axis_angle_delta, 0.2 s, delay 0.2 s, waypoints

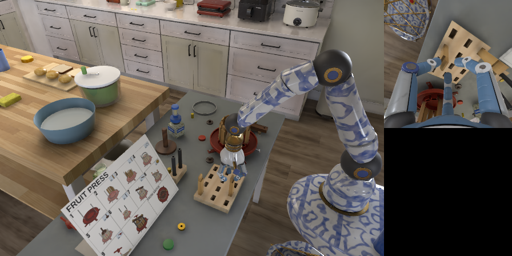R 453 77 909, 0 0 -100, 100 0 0, 31, tips 0 -24 146, 20 12 146, -21 12 147. Base. Camera 234 786 1703, 38 -70 -61, -88 -47 -1

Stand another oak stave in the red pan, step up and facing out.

position: -0.1 0.0 -0.9; rotation: 0.14 -0.96 0.23 0.1; gripper: 3.1; thumb: 0.0 0.0 0.0; index: 0.0 0.0 0.0; middle: 0.2 -0.1 0.0
base: 0.1 -0.1 0.1
